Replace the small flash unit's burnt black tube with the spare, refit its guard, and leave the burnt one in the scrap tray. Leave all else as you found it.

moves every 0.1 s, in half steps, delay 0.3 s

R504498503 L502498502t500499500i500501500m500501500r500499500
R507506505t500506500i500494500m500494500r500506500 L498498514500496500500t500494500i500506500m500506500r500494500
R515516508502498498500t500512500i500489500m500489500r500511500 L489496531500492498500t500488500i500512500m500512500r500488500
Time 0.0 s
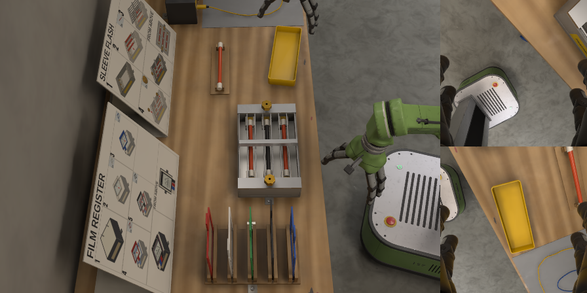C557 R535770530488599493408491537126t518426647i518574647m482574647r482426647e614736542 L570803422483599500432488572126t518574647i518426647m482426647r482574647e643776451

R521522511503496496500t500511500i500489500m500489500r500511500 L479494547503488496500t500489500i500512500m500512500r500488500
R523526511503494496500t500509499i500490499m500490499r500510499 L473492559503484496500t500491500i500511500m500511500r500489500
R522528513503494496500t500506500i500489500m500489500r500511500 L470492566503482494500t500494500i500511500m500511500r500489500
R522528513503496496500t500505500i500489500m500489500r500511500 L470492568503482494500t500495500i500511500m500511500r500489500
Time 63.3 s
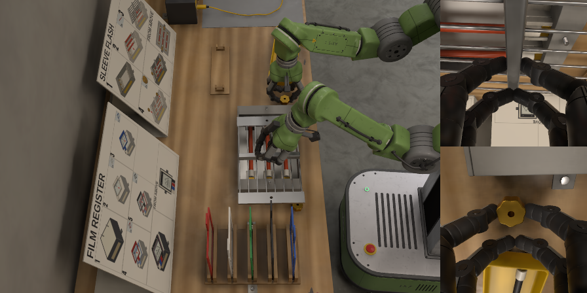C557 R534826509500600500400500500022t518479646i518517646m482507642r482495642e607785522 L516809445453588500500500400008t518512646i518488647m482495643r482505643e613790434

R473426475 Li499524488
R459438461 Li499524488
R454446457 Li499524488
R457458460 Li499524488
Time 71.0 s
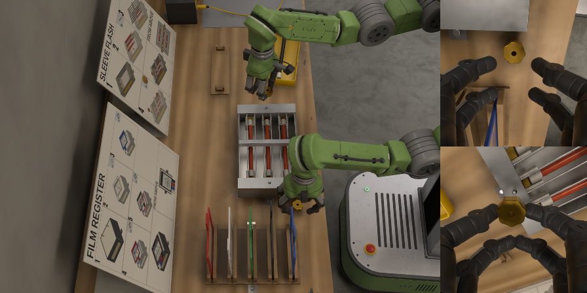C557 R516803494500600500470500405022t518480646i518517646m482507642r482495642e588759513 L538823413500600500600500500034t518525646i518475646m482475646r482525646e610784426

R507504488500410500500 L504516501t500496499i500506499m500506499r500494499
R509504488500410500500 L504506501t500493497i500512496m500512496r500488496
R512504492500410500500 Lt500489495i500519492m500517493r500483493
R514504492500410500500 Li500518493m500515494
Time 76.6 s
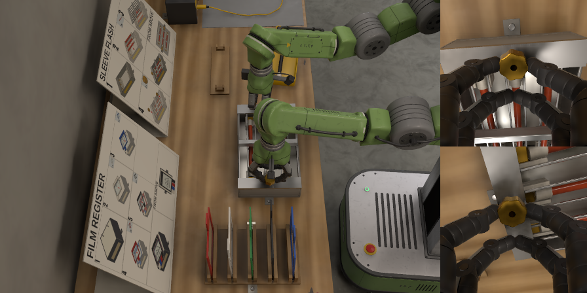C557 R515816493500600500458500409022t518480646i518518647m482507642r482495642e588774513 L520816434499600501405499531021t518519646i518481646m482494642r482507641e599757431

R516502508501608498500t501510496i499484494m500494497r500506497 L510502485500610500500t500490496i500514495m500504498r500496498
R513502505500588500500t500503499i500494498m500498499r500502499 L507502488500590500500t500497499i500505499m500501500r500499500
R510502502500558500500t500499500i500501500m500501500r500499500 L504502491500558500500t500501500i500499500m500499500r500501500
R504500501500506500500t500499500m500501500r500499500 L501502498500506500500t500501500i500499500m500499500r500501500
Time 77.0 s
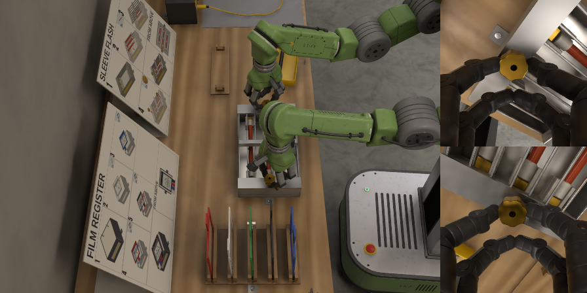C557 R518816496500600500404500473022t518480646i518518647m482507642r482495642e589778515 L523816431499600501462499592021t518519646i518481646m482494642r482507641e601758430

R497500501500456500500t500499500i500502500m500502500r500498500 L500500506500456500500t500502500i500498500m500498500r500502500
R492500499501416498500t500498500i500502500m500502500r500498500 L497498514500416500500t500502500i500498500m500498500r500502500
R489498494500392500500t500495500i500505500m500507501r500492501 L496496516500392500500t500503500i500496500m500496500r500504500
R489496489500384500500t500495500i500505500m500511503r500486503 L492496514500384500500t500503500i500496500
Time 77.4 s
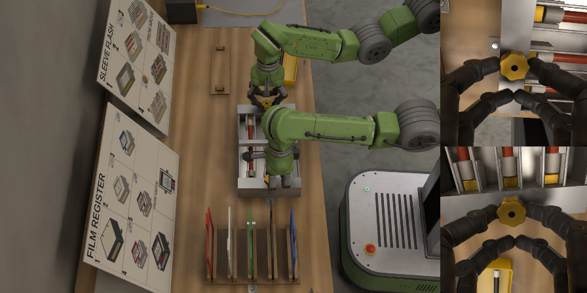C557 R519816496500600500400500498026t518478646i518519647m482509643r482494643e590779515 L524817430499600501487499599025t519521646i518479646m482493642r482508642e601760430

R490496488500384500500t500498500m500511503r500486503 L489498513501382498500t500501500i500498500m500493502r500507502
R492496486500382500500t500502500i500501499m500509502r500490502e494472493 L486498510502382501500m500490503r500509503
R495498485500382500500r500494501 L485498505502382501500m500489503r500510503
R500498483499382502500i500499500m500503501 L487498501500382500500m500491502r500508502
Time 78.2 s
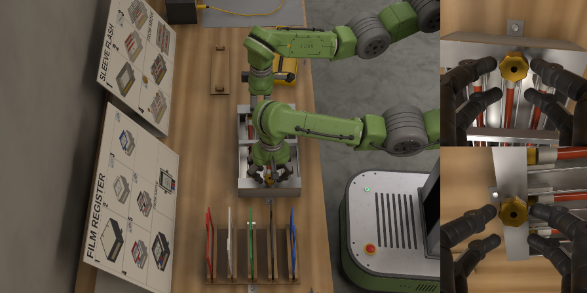C557 R515816491500600500516500401033t518476646i518525646m482523646r482477646e588770512 L518817434500600500404500473033t519524646i518475646m482478645r482522645e594767431

R518498492500382500500 L495498485500382500500
R519496494500384500500 L497498484500382500500
R520498499500382500500 L503498482500382500500
R520500503501382498500 L506496483500382500500
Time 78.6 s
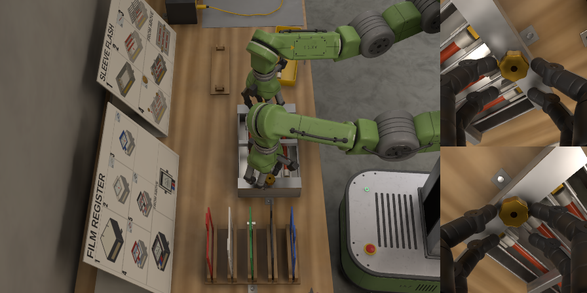C557 R517816488500600500587500451033t518476646i518525647m482524647r482476647e591768511 L515816431499600501461500408034t519525646i518475646m482476646r482524646e591771430

R519498507501384498500e515480506 L509498486502384501500e494528493
R517498511500382500500e514480508 L513498488502384501500e498520493
R516498515500382500500e514482509 L515498489501384498500
R513498518500384500500 L518498492501382498500
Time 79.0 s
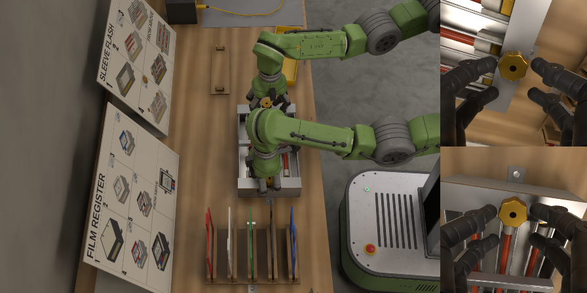C557 R521816488500600500593500538033t518476646i518525647m482524647r482476647e594765512 L515816427499600500548501412034t519525646i518475646m482476646r482524646e590776429

R508498518500382500500 L520500497500382500500
R504498519500382500500 L521498501500384500500
R502498518501382498500 L519498505500384500500
R497498518500382500500 L518498509501382498500
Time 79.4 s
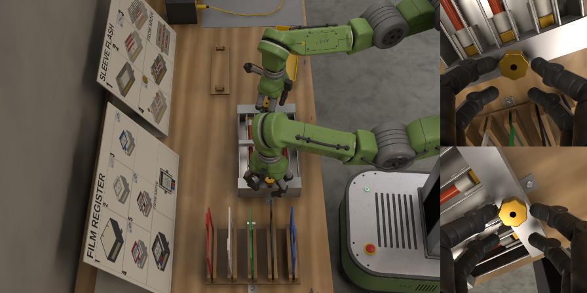C557 R524816491500600500528500596033t518476646i518525647m482524647r482476647e598761514 L518816425499600501599501483034t519525646i518475646m482476646r482524646e592780428

R494498517500392500500 L515498510501392498500
R496498509500434500500 L510498508500434500500
R499498504500476500500 L505498504500476500500
R502498501
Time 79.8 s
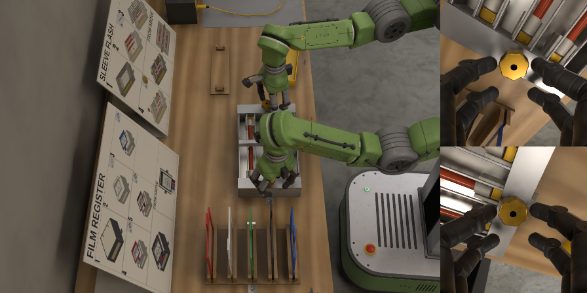C557 R523816494500600500443500582033t518476646i518525647m482524647r482476647e598757516 L522816426500600500575500566034t519525646i518475646m482476646r482524646e595782429

hold
hold
hold
Rt500505500i500495500m500495500r500505500 Lt500495500i500505500m500505500r500496500
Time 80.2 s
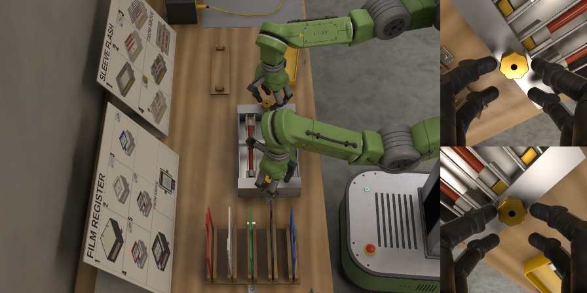C557 R523816495500600500428500569033t518476646i518525647m482524647r482476647e597757516 L523816427500600500561500579034t519525646i518475646m482476646r482524646e595782429

R504500501499502502500 L502498501499502502500t500490500i500510500
R504500501499506502500i500494500m500495500r500505500 L502500501499506502500t500496500i500506500m500505500r500496500
R504498500500510500500t500499500i500494500m500494500r500505500 L502498501500510500500t500501500i500504500m500505500r500496500
R504498500500520500500t500502499i500496499m500497499r500503499 L501498498500520500500i500499500m500505500r500496500
R504498495498536499500t500508497i500489496m500490496r500510496 L497500497500536500500r500496500
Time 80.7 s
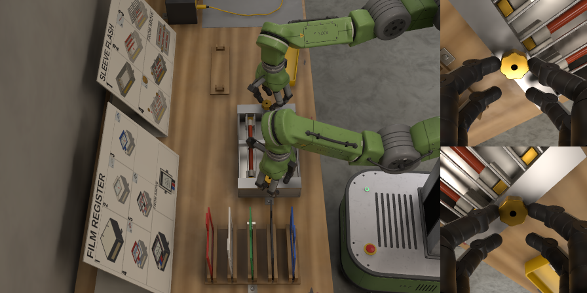C557 R523816495499600500429499571025t518480647i518521647m482520647r482480647e598757516 L523816427499600500562501578024t519520647i518480647m482480647r482521646e595782429

R508500490498570499500t500513495i500482492m500485493r500516493 L493500495500570500500t500497499i500505499m500503499r500498499
R509498486500600500500t500514495i500480491m500484493r500516493 L489498494500600500500t500491498i500513496m500509497r500491497
R506498485500612500500t501514495i500479491 L487496495499612502500t500486496i500520493m500516493r500485494
R502498484500614500500i500480492r500507498 L485496499499614502500t500486495i500522491m500516493r500484493
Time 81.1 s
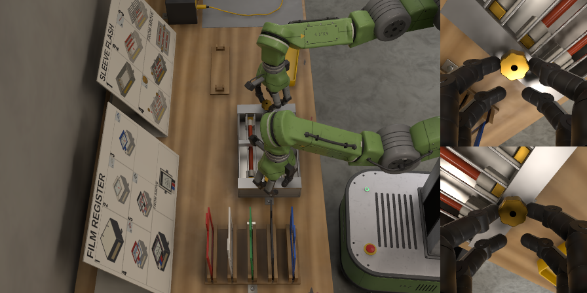C557 R524816494500600500455500589022t518481646i518519647m482510643r482490643e598759515 L521816426500600500584500555026t519521646i518479647m482485646r482517646e594781429

R499498485500614500500 L486496503497614501500t500485495i500523491m500512495r500488495
R495498485500614500500m500494498 L486496508497614501500
R492498488500614500500 L488496510500614500500
R488498491499614502500 L491498514500614500500m500508496
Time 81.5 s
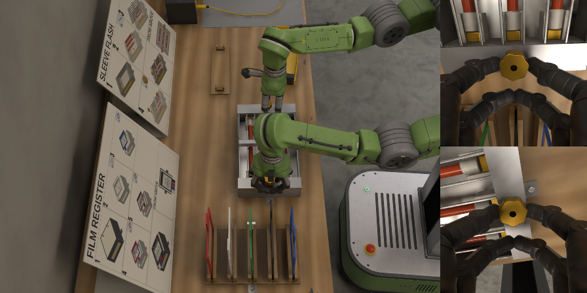C557 R524816490500600500539500592022t519481646i518518646m482506642r482494642e597763514 L518816425500600500596500472022t519519646i518480647m482495642r482507642e592776428

R487498495499614502500 L494498515499614502500
R485498499500614500500 L498496516499614502500
R484498503500616500500 L502498518500614500500
R485498505500616500500 L504498519500614500500
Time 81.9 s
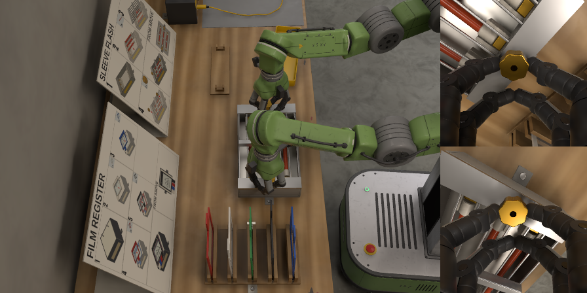C557 R521816487500600500595500530022t519481646i518518646m482506642r482494642e594766512 L515816428499600500540500408022t519519647i518480647m482495643r482507643e591772429

R488498510500614500500 L508498518500614500500
R489498513500614500500 L513498518497616501500
R492498516500614500500 L516498515497616501500
R495498518499614502500 L517498511500614500500
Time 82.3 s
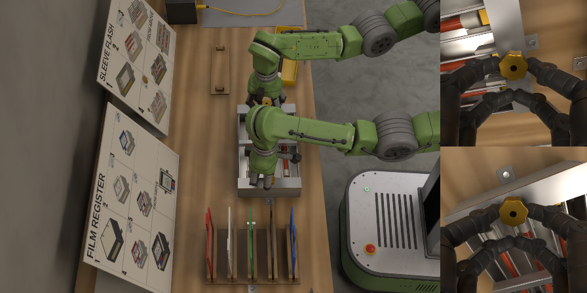C557 R517816488500600500584500446022t519481646i518519646m482506642r482494642e590769511 L515816431500600501456500410022t519519647i518480647m482495643r482507643e591769431

R499498519500614500500 L519498507500614500500
R501498520500616500500 L520498503500614500500
R506498519500614500500 L522498500498614499500
R511498517500614500500 L520498497497614501500
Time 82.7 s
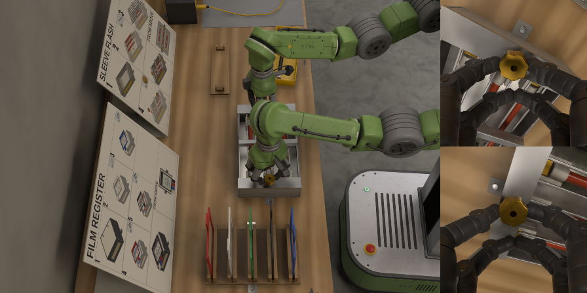C557 R515816491500600500512500401022t519481646i518519647m482506642r482494642e588772512 L518816434499600500403499477022t519519647i518481647m482495643r482507643e595766431

R513498516500614500500e500510504 L518498492500614500500e512496496
R517498513500614500500e506508507 L517498489500614500500e508504497
R517498511500614500500e501504503 L514498486500614500500e506506496
R519498507500610500500t500510497i501484495m500495498r500505498e507516505 L510498485498610499500t500488496i500517494m500506497r500493497
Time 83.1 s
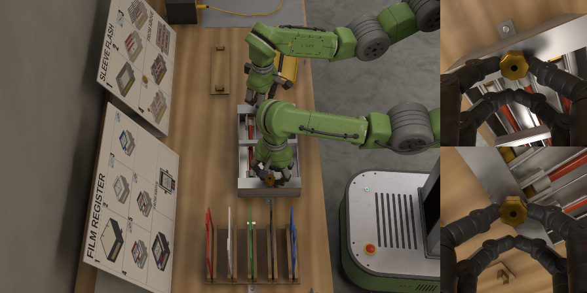C557 R516816495500600500432500427022t519482646i518519647m482506642r482494642e589775514 L522816433499600500420499560022t519519647i518481647m482495643r482507643e599764431

R516498504500590500500t500503499i500495498m500498499r500502499e502510501 L507498488497590501500t500496498i500506498m500502499r500498499e499500497
R512498502500558500500t500499500i500501500m500501500r500499500e500498500 L505498491500560500500t500501500i500499500m500499500r500501500e499504497
R504500501500506500500i500501500m500501500r500499500 L502498501500506500500t500501500i500499500m500499500
R496500500500456500500t500499500i500502500m500502500r500498500 L501498509500454500500t500501500i500498500m500498500r500502500
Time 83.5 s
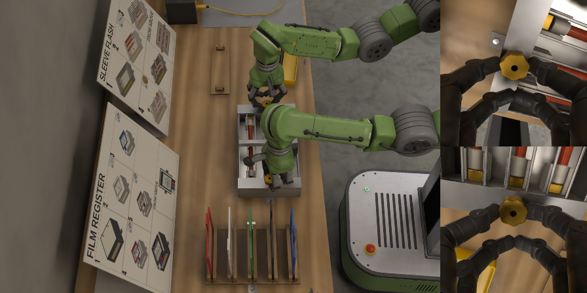C557 R520816496500600500400500498023t519481646i518519647m482507643r482494643e591778515 L524816430499600500486500599023t519520647i518481647m482495643r482507643e601764430

R490498498500416500500t500498500i500502500m500502500r500498500 L499498515500416500500t500502500i500498500m500498500r500502500
R487498495500392500500t500495500i500504500m500508501r500492501 L494500515500394500500t500505500i500495500m500492501r500508501
R486498491500384500500t500494500i500504500m500512503r500487503e485490494 L490498515500384500500i500496499m500486502r500511502e490510503
R489498489500382500500t500497500i500502499m500512503r500487503 L489498513502382501500t500502500m500486503r500511503
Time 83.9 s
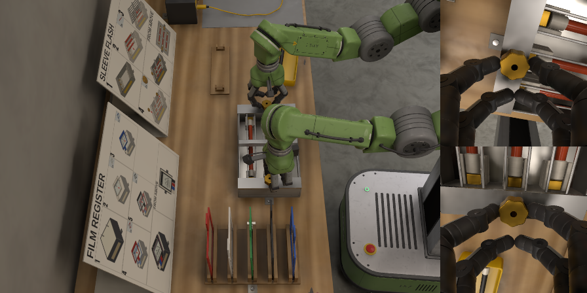C557 R519816496500600500404500473028t519479646i518522647m482509643r482492643e590776515 L523816431499600500462500592027t519522647i518479647m482493643r482509643e600767430

R492498486500382500500t499500500m500509502r500490502 L488498510502382501500t500499499i500500499m500490502r500509502
R497498484500382500500t500502500m500505501 L485498505500382500500m500494501
R502498484500382500500m500503501r500497501 L485498501500382500500m500497501r500503501
R505498482500382500500m500502501 L485498499502382501500
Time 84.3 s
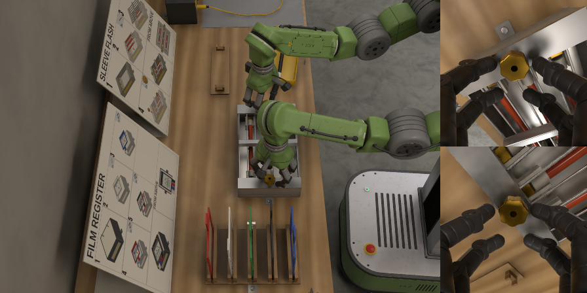C557 R516816493500600500461500408035t519474646i518525646m482521646r482479646e588773513 L520816434499600500404499529034t519526647i518475646m482479646r482521646e597770431

R508498484500384500500 L488498493502384501500
R511498487500384500500 L489498489500384500500
R515498489500382500500 L492498488500382500500
R516498491500382500500 L495498485502382501500
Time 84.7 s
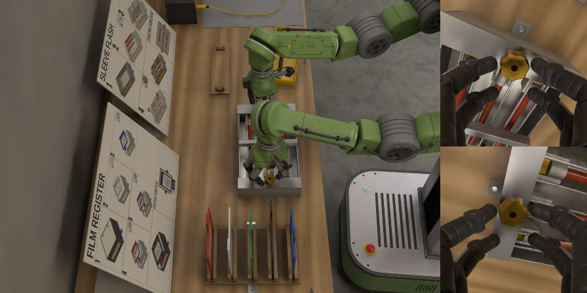C557 R516816490500600500547500412033t519476646i518525646m482524647r482476647e588769512 L517816433499600500418499443033t519524646i518475646m482476646r482524647e592773431

R519498494500382500500 L497498484502382501500
R520498499500384500500 L502498484500384500500e492508493
R520500503500384500500e507492503 L506498485500384500500e498500493
R521500508500382500500e506502502 L510498485500382500500e503498493
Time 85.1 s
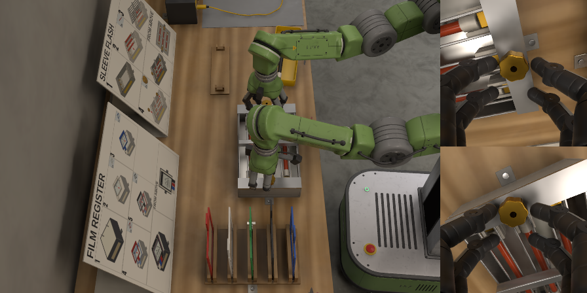C557 R519816487500600500599500483033t519476646i518525646m482524647r482476647e591767511 L515816430499600500494500400033t519524646i518475646m482476647r482524647e589777430

R519500512500382500500e506508502 L514500486502382501500e507502494
R514498514500382500500e503506503 L515498489502382501500e510502495
R513500518500384500500 L517498494500384500500
R508498518500382500500 L520498497501384498500
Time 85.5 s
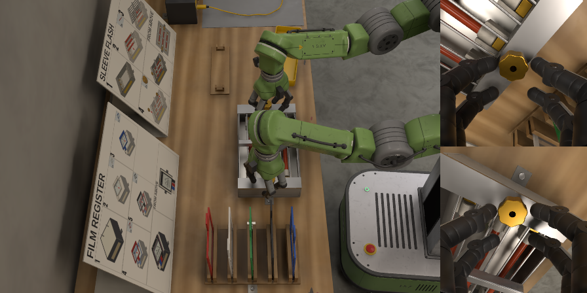C557 R523816488500600500575500566033t519476646i518525646m482524647r482476647e595767512 L516816426499600500574501433033t519524646i518475646m482476647r482524647e591777429

R506498519500382500500 L520498503503382499500
R501498520500384500500 L519498505500382500500
R495498518500382500500 L518500509500384500500
R494498515500390500500 L515500510500392500500
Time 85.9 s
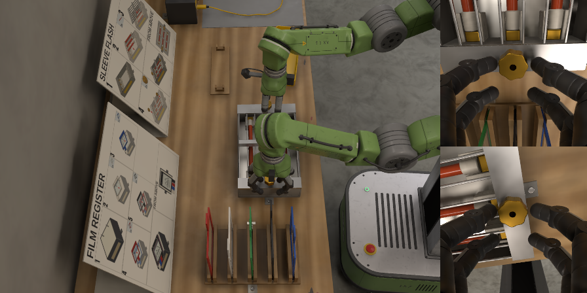C557 R524816492500600500495500600033t519476646i518525646m482524647r482476647e598766515 L520816425499600501599501517033t519524646i518475646m482476647r482524647e593781428

R496498509500432500500 L510498508500432500500
hold
hold
hold
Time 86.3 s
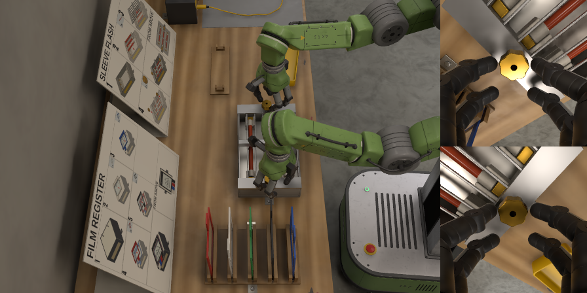C557 R523816495500600500429500570033t519476646i518525646m482524647r482476647e597762516 L523816427499600500562501578033t519524646i518475646m482476647r482524647e595782429

Rt500504500i500495500m500495500r500505500 L503498499501500498500t500495500i500505500m500505500r500495500
R504498500500502500500i500490500 L503498499501502498500t500491500i500510500
R504498500500506500500t500504500m500495500r500505500 L502498501501506498500t500496500i500504500m500505500r500495500
R503498499500510500500t500504500i500499500m500495500r500505500 L500498500500510500500t500501500m500505500r500495500
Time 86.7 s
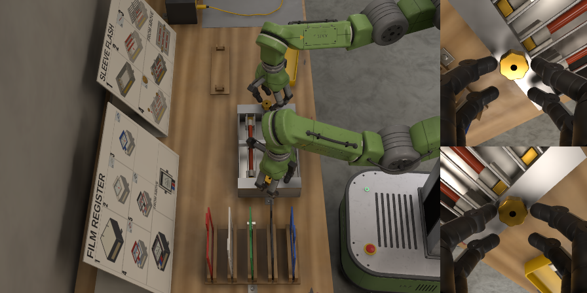C557 R523816495500600500428500570032t519477646i518524646m482523647r482477647e597762516 L523816427500600500561500579031t519524646i518476646m482477647r482523647e595782429

R505500498500520500500t499500500i500498500m500499500r500501500 L501498498500520500500t500499500i500501500m500502500r500498500
R506500496500536500500t500505498i500491497m500492497r500507497 L500498496500536500500t500493498i500509498m500507498r500493498
R507500492500568500500t500510496i500482493m500486494r500514494 L494498493500570500500t500487496i500517495m500513495r500487495
R507498488500598500500t500513495i500478491m500482492r500518492 L488498493499600502500t500484494i500522491m500517492r500483492
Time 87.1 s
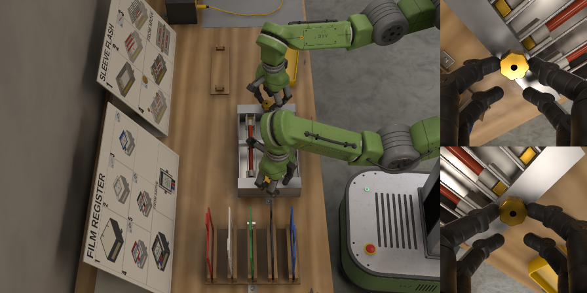C557 R523816494500600500435500576025t518480647i518521647m482518647r482482647e597762516 L522816426500600501568499573026t519521647i518479647m482483647r482517647e594781429

R506498485500612500500m500488495r500513495 L486498497501612503500m500513494r500487494
R502498484499616502500t500514495i500478492m500492497 L485498501502614501500t499484494i500522491
R497498484499614502500i500479492 L486498503500614500500
R495498485500614500500 L486498508499614502500
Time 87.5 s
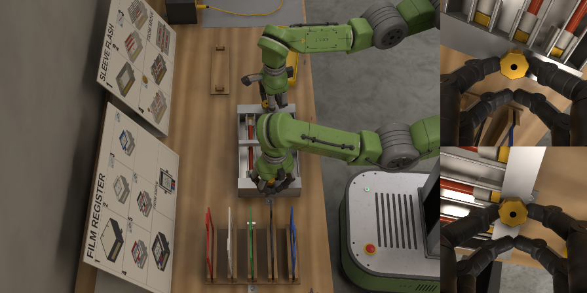C557 R524816492500600500496500600022t518481646i518518646m482506642r482494642e597766514 L520817425500600501599500515022t519519647i518481647m482494642r482506642e593778428

R492498488500614500500 L488498510499614502500
R489498489499614502500 L491498514500614500500
R488498493499614502500 L494498517500614500500
R486498497498614499500 L497498518502614501500
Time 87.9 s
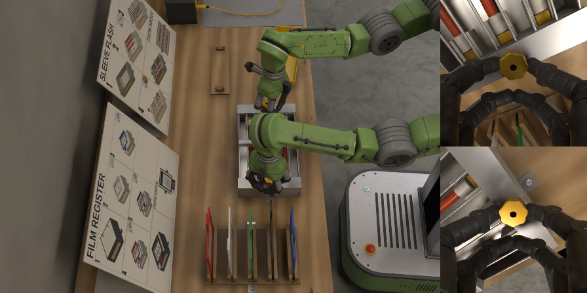C557 R523816488500600500574500567022t518481646i518519647m482506642r482494642e595769512 L516817426500600500575500434022t518518646i518480647m482494642r482506642e591774429

R485498501500614500500 L502498518502614501500
R485498505500614500500 L506498519499614502500
R488498508499616502500 L510498519499614502500
R489498511499614502500 L513498516500614500500
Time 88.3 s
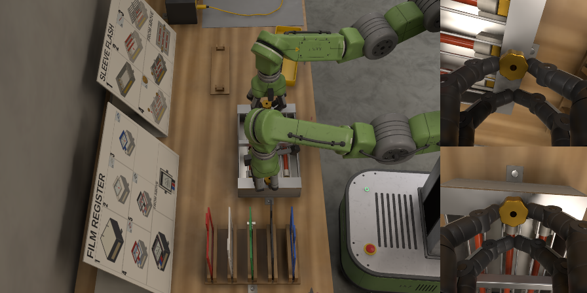C557 R519816487500600500599500487022t518481646i518519647m482506642r482494642e591771511 L514817430501600501498501400022t518518646i518480647m482494642r482506642e590770430

R492498514500614500500 L517498513500614500500
R494498517500614500500 L520498510500614500500
R497498518500614500500 L521498506500614500500
R502498518500616500500 L523498502500616500500
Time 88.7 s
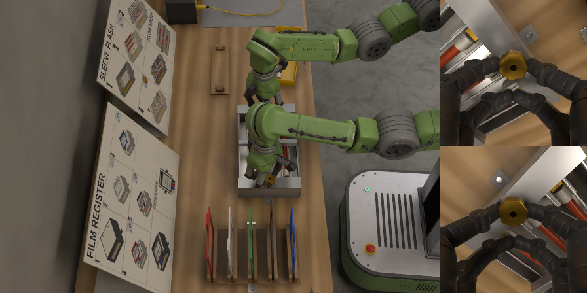C557 R516816489500600500553500415022t518481646i518519647m482506642r482494642e588773512 L516817433500600500422500438022t518518647i518480647m482494642r482506642e593767431

R506498517500616500500e497508503 L522498498500614500500t501485494i499522491e518464498
R508498518500614500500i499478491 L521498495500614500500i499522491e516476497
R513498516500614500500e499510504 L519498490500614500500i498522491e512502496
R517498513500614500500i499478491e501504503 L518498487500614500500i498522491e508510497
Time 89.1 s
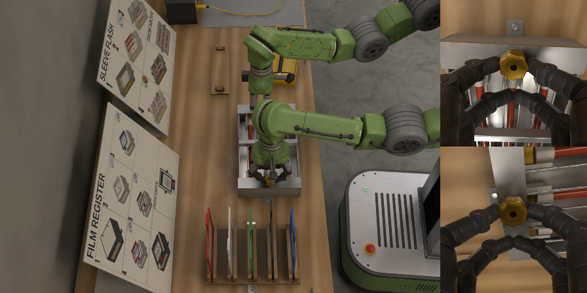C557 R515816493500600500469500405022t518481646i518519647m482506642r482494642e587775513 L520817434500600500402500520022t518519647i518481647m482494642r482506642e597762431

R518498509500614500500i499478491e509514505 L513498483500614500500t500484494i498522491
R519498507500610500500t500510497i499484494m500495498r500505498e507518503 L511498483499610502500t500488496i499517494m500505498r500495498
R516498504500588500500t500503499i500494498m500498499r500502499e508506501 L508498486499588502500t500496499i500506499m500502500r500498500e501508496
R513498501500558500500t500499500i500501500m500501500r500499500e506494502 L504498491500558500500t500501500i500499500m500499500r500501500e494512498
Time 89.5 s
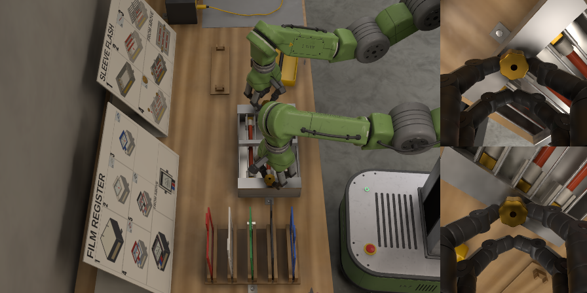C557 R518816496500600500407500463022t518481646i518519647m482506642r482494642e589779514 L523817432500600501453500588022t518519647i518481647m482494642r482506642e600763430

R504498501500506500500t500499500i500501500m500501500r500499500 L501498498500506500500t500501500i500499500m500499500r500501500e492508499
R496498500500456500500t500498500i500501500m500502500r500498500 L502500507500456500500t500501500i500498500m500498500r500502500
R490498498500416500500t500498500i500502500m500502500r500498500 L499500513500416500500t500501500i500498500m500498500r500502500
R487498495500392500500t500495500i500504500m500508501r500492501 L494498515500392500500t500504499i500495500m500492501r500508501
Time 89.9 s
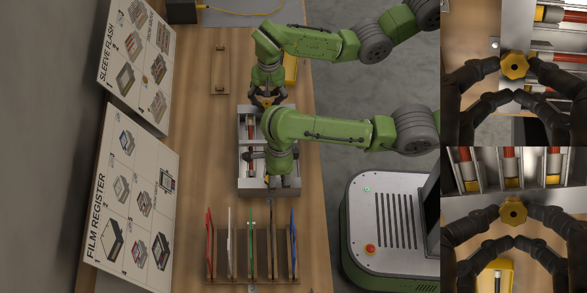C557 R520816496500600500400500503026t518480646i518521647m482507643r482492643e591779515 L524817430500600501492499600026t519522647i518480647m482493642r482507642e600764430

R486498492500384500500t500497500i500504500m500512503r500488503 L490498515498384499500t500505499i500497500m500488503r500512503
R489500489500384500500i500502499m500513503r500488503 L489498513501384498500m500488503r500512503
R492498486500384500500m500510503r500491503 L488498510500382500500t500499500m500491503r500509503
R496498483499382502500r500494502 L487498506500382500500t500498500m500494501r500506501
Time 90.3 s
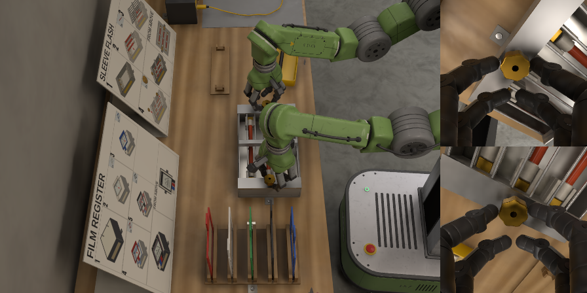C557 R517816495500600500425500434033t518476647i518524647m482514644r482486644e588775514 L522817433500600500426500568033t519525647i518476647m482486643r482514643e598768431

R500498483499382502500m500503501 L485498501500382500500m500497501r500504501
R504498484500384500500 L484498496500382500500m500498501
R508498484500384500500m500501500 L487498495500384500500
R512498485500382500500 L488498491500384500500
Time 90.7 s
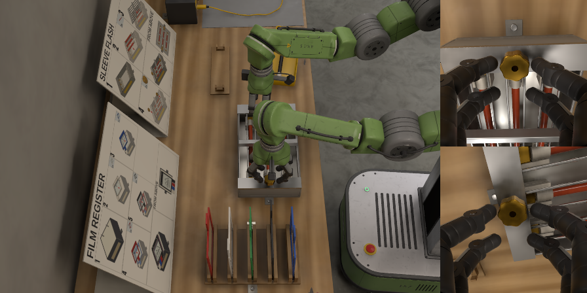C557 R515817491500600500504500400034t518475647i518525646m482523646r482477647e588772512 L518817434500600501401500484033t519525646i518476647m482477646r482523646e594771431

R515498489499384502500 L492498488500382500500
R518498492499384502500 L495498485498382499500
R521498495500382500500 L498498482498382499500
R520498499500382500500 L502498484500384500500
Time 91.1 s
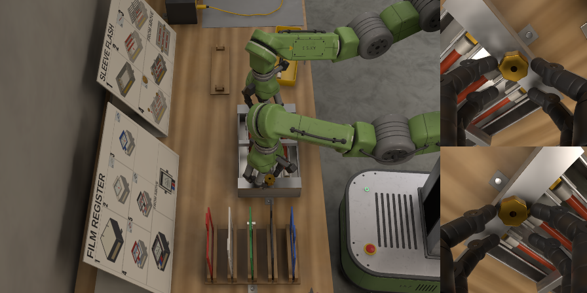C557 R517817488500600500580500441034t518475647i518525646m482524647r482476647e589770511 L515817432500600501451501413033t519525646i518476647m482476647r482524646e590775431

R518498503500384500500e506496502 L506498485500384500500e498502493
R519498507500384500500 L510498485500384500500
R519500512500384500500 L514498486500382500500
R516500515500384500500 L517498489500382500500
